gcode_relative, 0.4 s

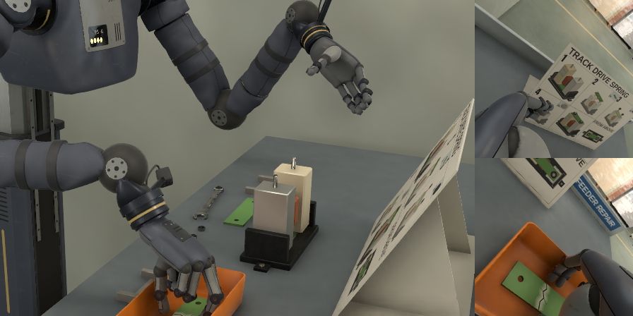R 563 -374 25, 3 -15 -99, 99 15 0, 46, tips 16 16 124, 24 77 126, 6 77 126, -10 41 59, -22 41 53. L 577 125 264, 27 -90 -33, -81 -40 44, 96, tips 15 12 123, 21 -106 124, 4 -106 125, -13 -107 122, -28 -104 102. Base. Camera 1103 -1195 585, -46 83 -32, 87 50 3

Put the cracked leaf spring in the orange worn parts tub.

T1 G91 G1 X0.1 Y0.0 Z42.6
T1 M100 (middle) 0.0 -0.3 -0.3
T1 M100 (ring) 0.2 0.1 2.0
T1 M100 (little) 0.4 0.1 1.5
